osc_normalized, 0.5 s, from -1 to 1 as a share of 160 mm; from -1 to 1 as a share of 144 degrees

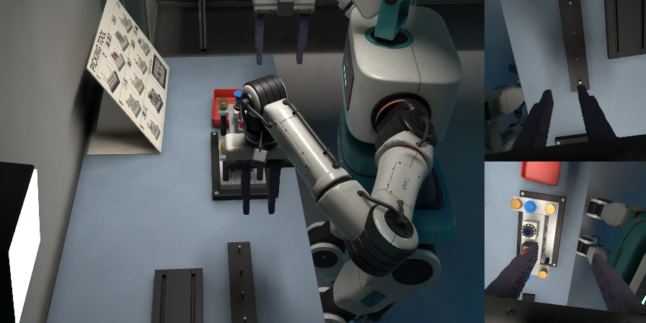R 298 -41 300, 1 1 -100, -99 -14 -1, 80. L 320 320 179, 0 0 -100, 99 14 0, 38. Base. Camera 301 1118 981, 5 -76 -65, -100 -8 2

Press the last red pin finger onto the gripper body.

[-0.102, -0.077, 0.034, 0.000, 0.000, 0.000, -0.26, 0.000, 0.000, 0.000, 0.000, 0.000, 0.000, 0.41, 0.000, 0.000, 0.000]
